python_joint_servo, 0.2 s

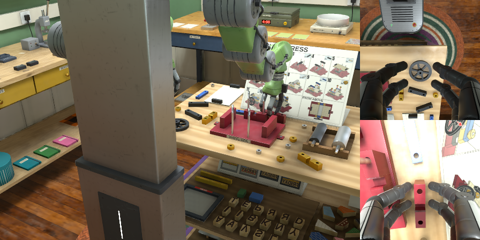R joints -5 41 0 47 152 105 159, 636 -120 35, 1 10 -100, 99 -13 0, 28, tips 18 -21 146, 18 22 146, -18 23 146, -18 -24 146. L joints -2 -53 76 95 107 163 17, 333 188 176, 0 0 -100, 4 100 0, 44, tips 18 30 146, 18 -30 146, -18 -30 146, -18 29 146. Torso joints 809. Base. Camera -787 -594 715, 76 49 -43, 52 -85 -4
right.servo_j([-0.095, 0.721, -0.003, 0.827, 2.656, 1.841, 2.779])
right.gripper.move(0.028)
right.move_thumb(0.018, -0.021, 0.146)
right.move_index(0.018, 0.022, 0.146)
right.move_middle(-0.018, 0.023, 0.146)
right.move_ring(-0.018, -0.024, 0.146)
left.servo_j([-0.039, -0.927, 1.324, 1.662, 1.861, 2.846, 0.293])
left.gripper.move(0.044)
left.move_thumb(0.018, 0.030, 0.146)
left.move_index(0.018, -0.030, 0.146)
left.move_middle(-0.018, -0.030, 0.146)
left.move_ring(-0.018, 0.029, 0.146)
torso.move(0.809)
base.move(0.000, 0.000, 0.000)

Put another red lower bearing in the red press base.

right.servo_j([-0.094, 0.719, -0.003, 0.828, 2.659, 1.835, 2.780])
right.gripper.move(0.020)
right.move_thumb(0.018, -0.017, 0.146)
right.move_index(0.018, 0.018, 0.146)
right.move_middle(-0.018, 0.019, 0.146)
right.move_ring(-0.018, -0.021, 0.146)
left.move_ring(-0.018, 0.030, 0.146)
